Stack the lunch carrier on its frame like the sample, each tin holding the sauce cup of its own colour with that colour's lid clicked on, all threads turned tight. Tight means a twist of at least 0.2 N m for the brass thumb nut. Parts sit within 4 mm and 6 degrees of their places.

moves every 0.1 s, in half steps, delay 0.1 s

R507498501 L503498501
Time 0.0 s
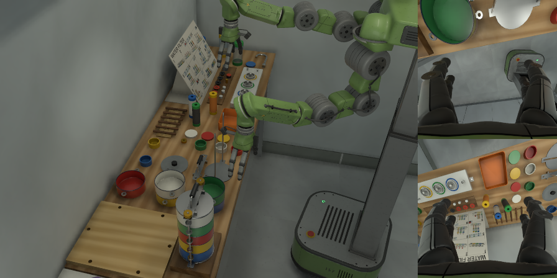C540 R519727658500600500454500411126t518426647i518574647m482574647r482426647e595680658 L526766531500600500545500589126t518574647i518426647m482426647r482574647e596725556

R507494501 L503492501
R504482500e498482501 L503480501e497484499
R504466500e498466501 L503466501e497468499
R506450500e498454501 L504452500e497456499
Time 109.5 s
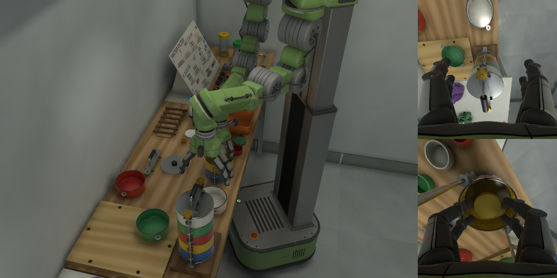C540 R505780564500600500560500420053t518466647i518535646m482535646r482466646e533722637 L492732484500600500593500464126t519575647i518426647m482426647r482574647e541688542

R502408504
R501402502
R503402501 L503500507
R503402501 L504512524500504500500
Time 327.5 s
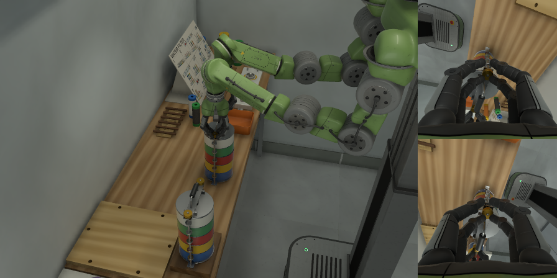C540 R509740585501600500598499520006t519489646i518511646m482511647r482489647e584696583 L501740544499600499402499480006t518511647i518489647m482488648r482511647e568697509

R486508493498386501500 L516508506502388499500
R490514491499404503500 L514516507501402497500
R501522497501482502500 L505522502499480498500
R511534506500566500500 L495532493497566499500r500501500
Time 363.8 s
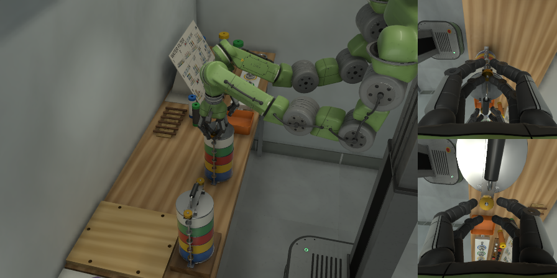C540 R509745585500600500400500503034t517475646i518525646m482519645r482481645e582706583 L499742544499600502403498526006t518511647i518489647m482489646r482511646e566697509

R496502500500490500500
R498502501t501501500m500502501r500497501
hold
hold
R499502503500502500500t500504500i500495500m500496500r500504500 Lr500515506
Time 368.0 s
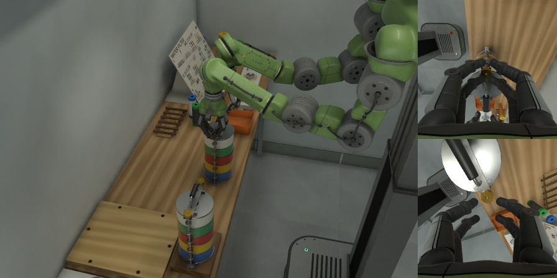C540 R512739584500600500423500564032t518476646i518524647m482523647r482476646e585703583 L499740544500600500403500526006t518511647i518489647m482489647r482511646e566695509

R502500499
R502500499500474500500t500505500i500494500m500494500r500505500e502490499 L502498499500476500500t500505500i500494500m500495500r500506501
R502498499500432500500t500511500i500489500m500489500r500511500e506472500 L504496500500434500500t500511500i500489500m500489500r500511501
R504498498501402502500t500512500i500488500m500489500r500512500 L506496500500404500500t500512500i500487500m500487500r500513500
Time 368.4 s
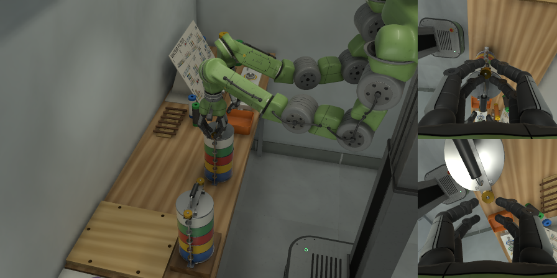C540 R512739584500600500410501544021t518482646i518519647m482518647r482481647e586701583 L499740544500600500400500503016t518517647i518484647m482484647r482516647e566696509

R504498498501394502500t500505498i500492497m500491497r500508497e506474500 L506498500500394500500
R502498499500394500500t500501500i500498500m500498500r500501500 L506498498500394500500
R500500500500392500500t500502500i500496499m500496499r500504499 L506498498500392500500e496508502
R500500500500392500500t500511496i500485494m500485494r500515494 L504500498500392500500t500501500e498500501
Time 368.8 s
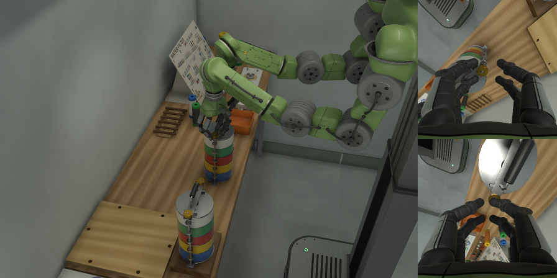C540 R512739584500600500406500465008t518488646i518512646m482511646r482488646e587696582 L500739543500600500428500430033t518524647i518475647m482475647r482525647e565699510

R502498499500392500500t500501501i500499501m500500501r500501501 L504500500500394500500e498498501
R502498499500392500500t500504499i500493498m500493498r500506498 L506498500500394500500e500496500
R502500499500392500500t500497502i500505503m500505502r500496502 L506498500500394500500e500498500
R502500499500392500500 L506498498500394500500e498502501
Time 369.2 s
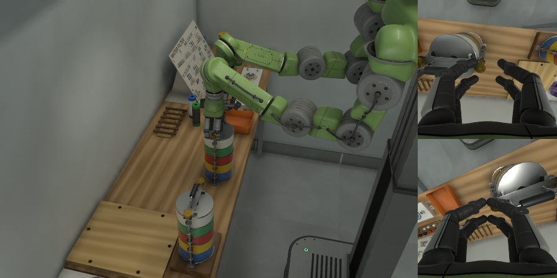C540 R512739584500600500461500408000t518492646i518506645m482507645r482493645e588691582 L500739544500600500500500400034t518525647i518475647m482475647r482525647e566699509

R502498499500392500500 L506500498500392500500e497502499
R502498499500392500500 L504500498500392500500e499500498
R502498499500392500500i500501500e496496500 L504500500500394500500e500500500
R502498499500392500500 L506498500500394500500e498504501
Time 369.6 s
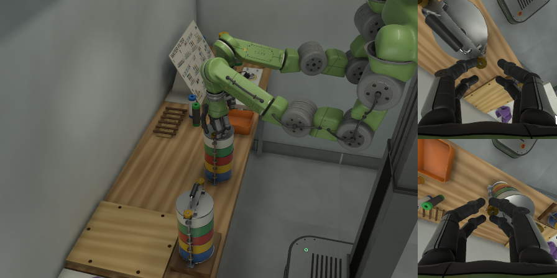C540 R511739584500600500540500408005t518489647i518511647m482511646r482489646e588688582 L501740543500600500572499431034t518525647i518475647m482475647r482525647e566699509

R502498499500392500500e496498500 L506498500500392500500e498504501
R502502499500418500500 L504498498501394502500
R502512499500460500500e496516502 L506500498501392502500e496510502
R502516499e496522502 L504504498500416500500e498500501
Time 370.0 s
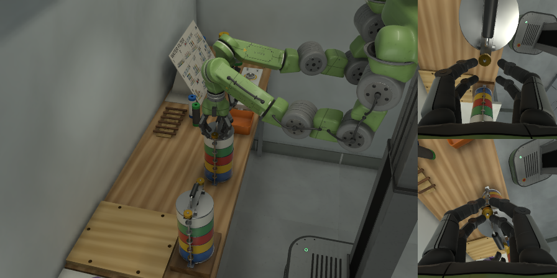C540 R511740584500600500584500446005t518489647i518511647m482511646r482489646e588688582 L501740543500600500600500505034t518525647i518475647m482475647r482525647e567701509

R504520498 L504514498500460500500
R503522501500500500500 L502518499
R503532501 L502520499
R503538501r500499501 L500518500
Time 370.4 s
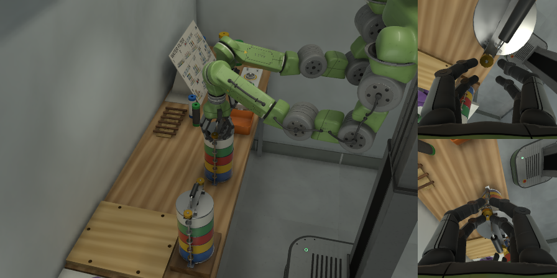C540 R511742584499600499584501446006t518489647i518511647m482512645r482489645e588691583 L502743543500600500597500522034t518525647i518475647m482475647r482525647e567703509

Rm500499502r500499502 L496514502
L494510500
Rm500499503r500499503
hold
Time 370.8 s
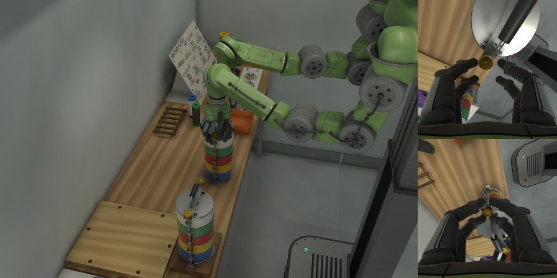C540 R511742584498600499584501446006t518489647i518511647m482512645r482490645e588691583 L502745543500600500598500522034t518525647i518475647m482475647r482525647e567704509

R504536498
Rm500498503r500498503
hold
Rr500498503
Rm500499503 L494502500
L492502501
hold
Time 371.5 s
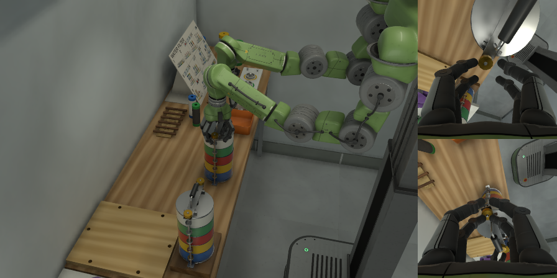C540 R511742584498600499584501446006t518489647i518511647m482511647r482490647e588691583 L502745543500600500598500522034t518525647i518475647m482475647r482525647e567704509

Rr500497502
hold
Rm500500502
L493504499
L490504498500498500500
Rm500501502
